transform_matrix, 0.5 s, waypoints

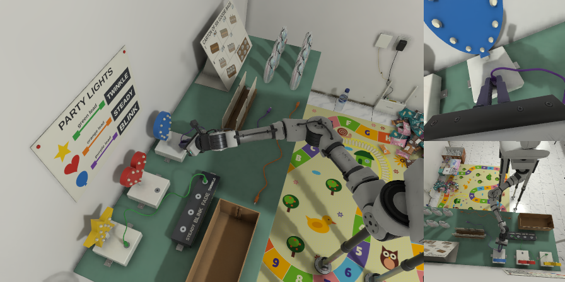R 953 -241 58, 74 -21 -64, -27 -96 -1, 11. Base. Camera 630 452 1105, 16 -57 -80, -96 -28 0
matrix: 0.612 -0.275 0.741 0.953 -0.182 -0.961 -0.206 -0.241 0.769 -0.008 -0.639 0.058; gripper: 0.011
base: 0.000 0.000 0.000

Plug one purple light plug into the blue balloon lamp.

matrix: 0.616 -0.276 0.738 0.953 -0.183 -0.961 -0.207 -0.242 0.766 -0.008 -0.642 0.060; gripper: 0.028
